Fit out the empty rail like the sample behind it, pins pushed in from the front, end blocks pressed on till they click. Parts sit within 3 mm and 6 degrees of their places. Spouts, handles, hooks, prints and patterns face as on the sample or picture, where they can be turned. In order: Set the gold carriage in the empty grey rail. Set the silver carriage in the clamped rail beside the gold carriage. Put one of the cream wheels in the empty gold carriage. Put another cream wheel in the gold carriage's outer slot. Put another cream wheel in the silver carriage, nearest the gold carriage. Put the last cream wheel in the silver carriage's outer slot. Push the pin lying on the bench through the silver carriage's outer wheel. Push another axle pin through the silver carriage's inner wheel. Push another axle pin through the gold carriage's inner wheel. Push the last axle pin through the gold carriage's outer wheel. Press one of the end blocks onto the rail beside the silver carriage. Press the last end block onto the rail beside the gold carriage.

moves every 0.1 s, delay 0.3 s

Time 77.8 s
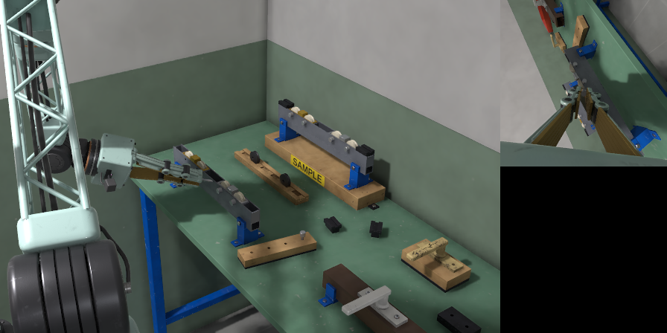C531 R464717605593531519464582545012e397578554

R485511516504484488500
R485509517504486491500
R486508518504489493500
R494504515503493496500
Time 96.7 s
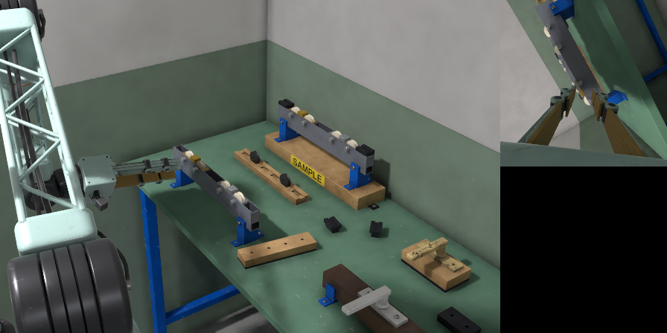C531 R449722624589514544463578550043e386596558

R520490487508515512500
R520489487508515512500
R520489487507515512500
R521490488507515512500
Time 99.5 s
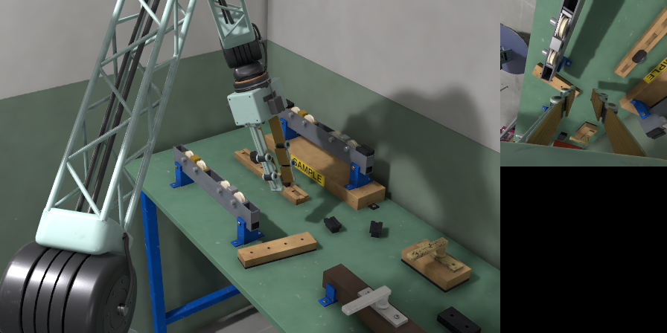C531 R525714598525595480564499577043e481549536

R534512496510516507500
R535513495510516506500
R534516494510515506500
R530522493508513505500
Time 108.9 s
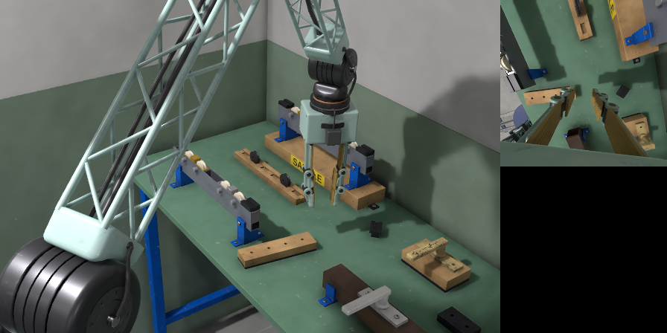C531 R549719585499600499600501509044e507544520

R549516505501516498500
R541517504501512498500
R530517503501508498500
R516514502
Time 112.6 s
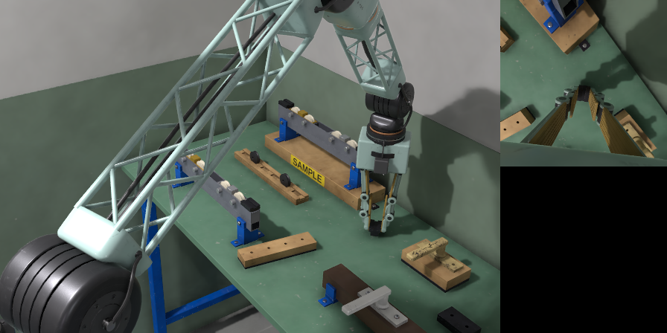C531 R581738589501600500596500474028e530569525

R453486524499491501500
R453488525499491501500
R453487525500491501500
R453488525500491502500
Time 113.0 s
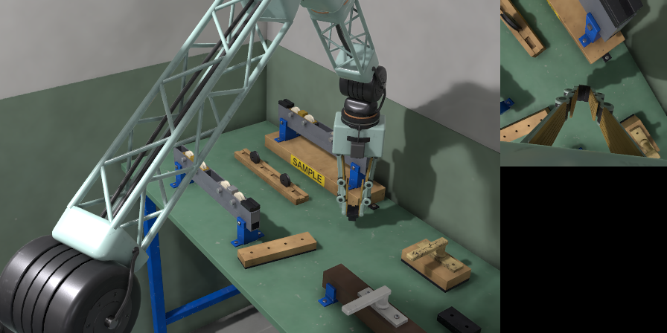C531 R565732597501600500599499483028e520563528

R453488524500491502500
R454488524500490501500
R454487525501490501500
R453488525501491501500
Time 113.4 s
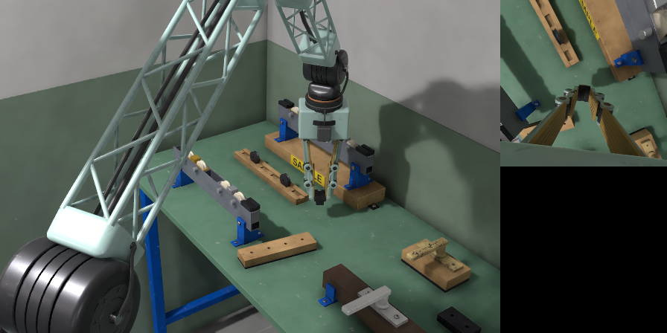C531 R545726608501600499600499496028e506559534

R453488525500491501500
R453488525500491501500
R453488524500491501500
R453488524500491502500
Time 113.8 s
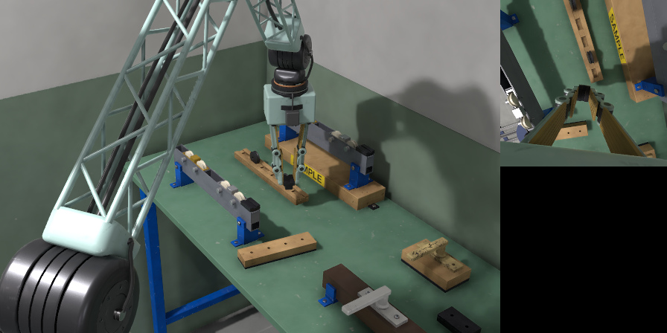C531 R525721618501600500599499511028e493556538

R453488525501490502500
R454488525501490501500
R454488524501491501500
R453488525500491501500
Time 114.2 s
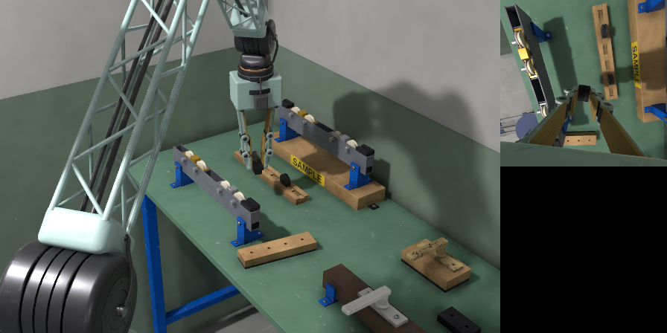C531 R504715629501600499597499525028e480555542

R453489525500491501500
R453488525500491501500
R453489524501491501500
R453491524501491501500
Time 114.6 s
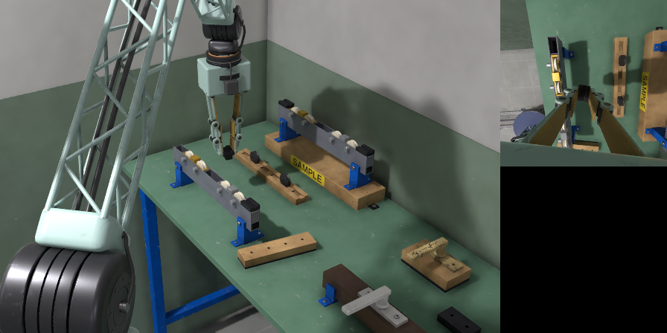C531 R484710639501600499592500538028e467556546

R455495524501491501500
R463504520501494501500
R474512514501497501500
R487513507
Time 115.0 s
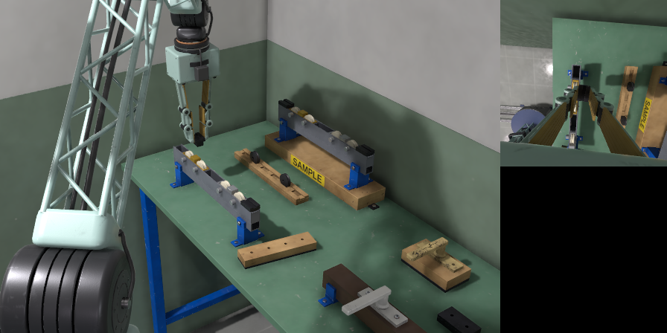C531 R464706650501600499586500550028e455559550

R496509502
R501506499501500501500
R501505500
hold
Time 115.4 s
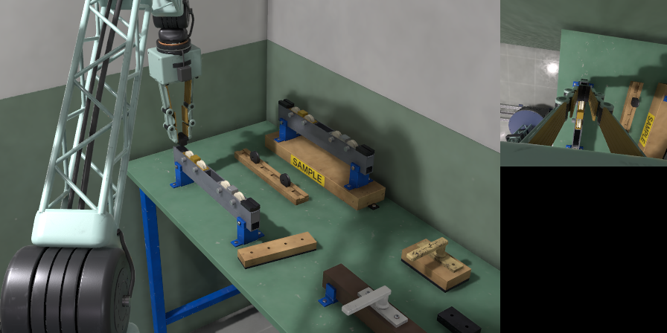C531 R454710655501600499584500554028e448565554

hold
hold
R500505500
R499511500
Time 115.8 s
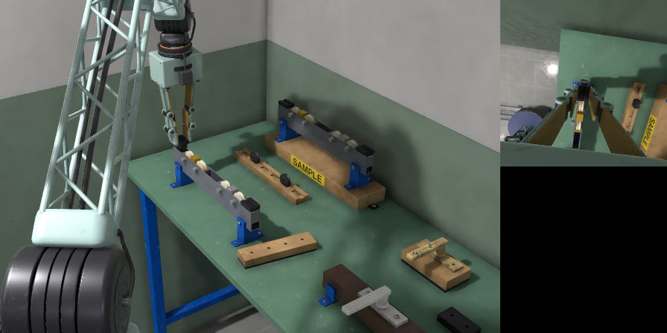C531 R454711655500600500584500554028e449566554

R499514501
R499511501
R500507499
R500503500
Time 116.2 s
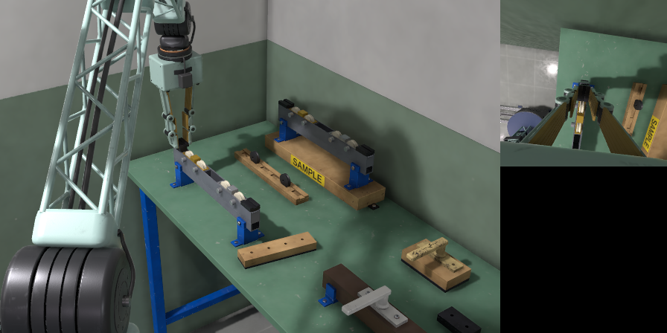C531 R454714655500600499584500554028e449567555

hold
hold
R500507500
R500512500
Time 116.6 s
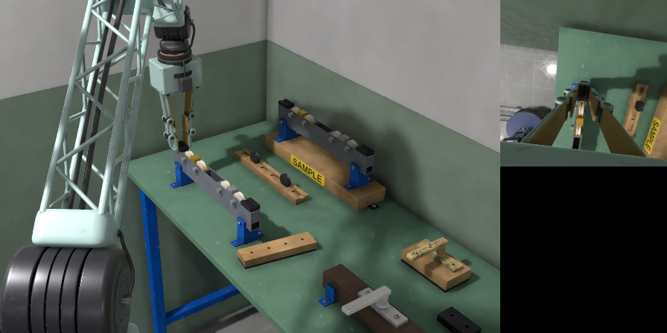C531 R454716655500600500584500554028e449568556

R500516500
R500520500
R500521500
hold
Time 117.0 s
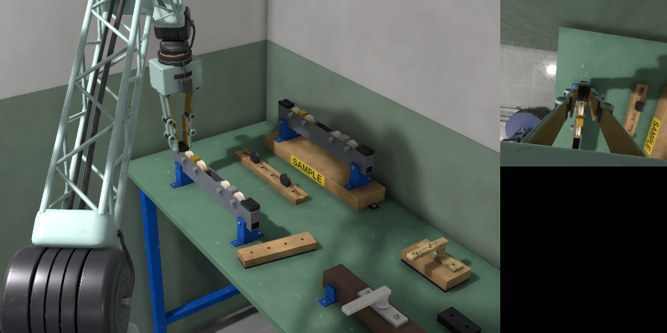C531 R454716655500600501584499554028e449568556

hold
R500514500
R500508500
R500503500
R500499500
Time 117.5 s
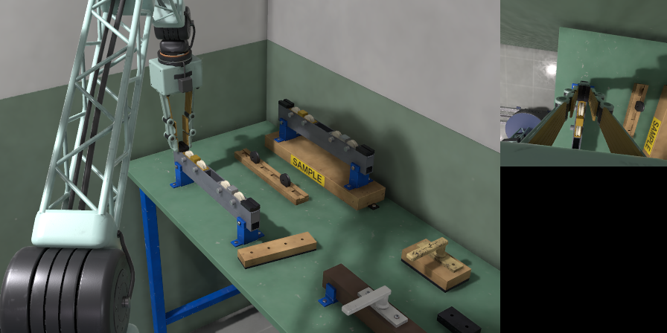C531 R454716655500600500584499554028e449569556

R500498500
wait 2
R500498500500499500513
hold
R500498500499500500500
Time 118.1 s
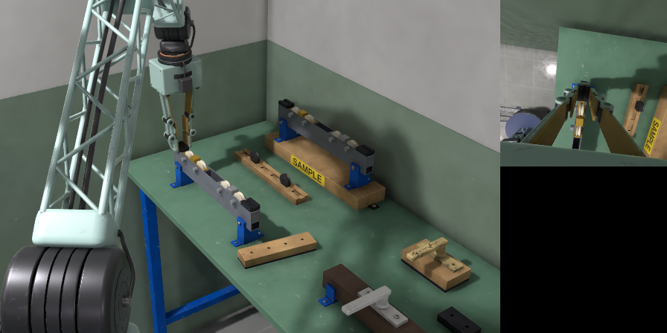C531 R454716655500600500584499554028e449568555

hold
hold
hold
R500492500
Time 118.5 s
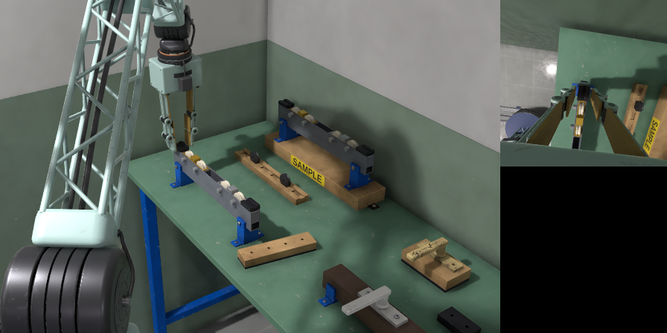C531 R454716655500600500584499554042e449568555

R500482500500500500540
R500466500500500500540
R499456500500500500540
R499453500500500500535
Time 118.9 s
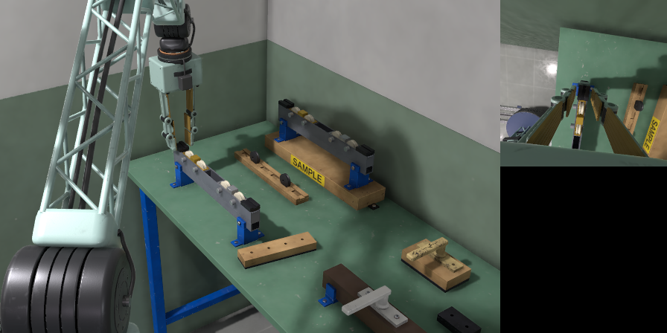C531 R454714655500600500584500554042e449567555

R500457500
R500470500
R500482500
R500493501
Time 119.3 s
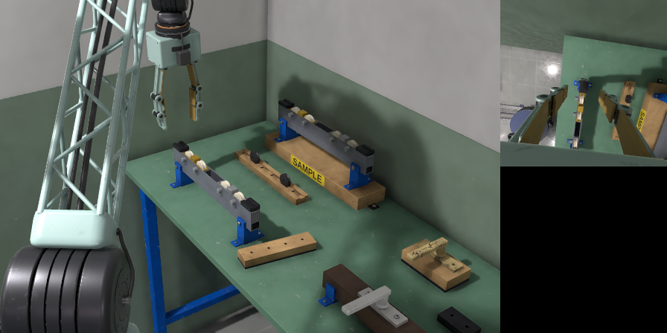C531 R454695655501600501584499554090e448559550

hold
hold
hold
hold
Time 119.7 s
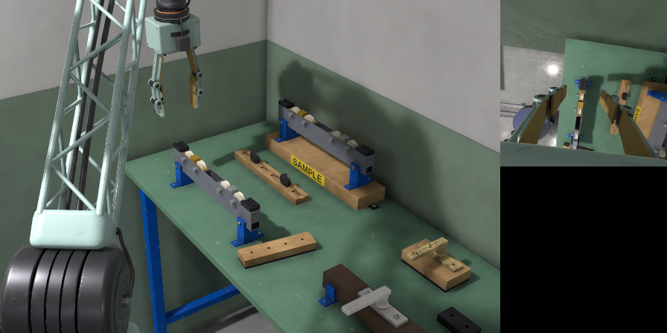C531 R454688655500600501584499554090e448555547

hold
hold
hold
hold
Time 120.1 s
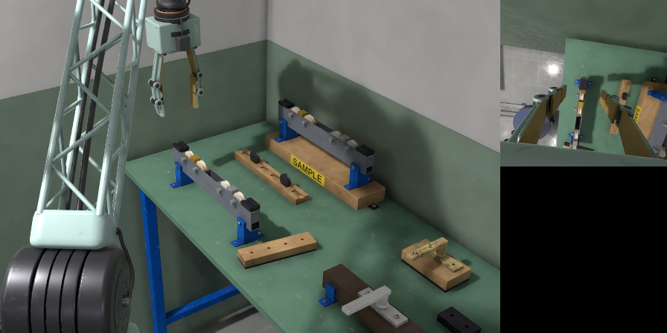C531 R454688655500600500584499554090e448555547

hold
hold
hold
hold
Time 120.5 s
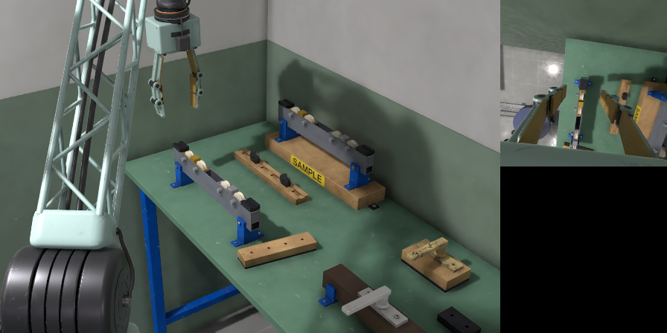C531 R454688655500600500584499554090e448555547

done
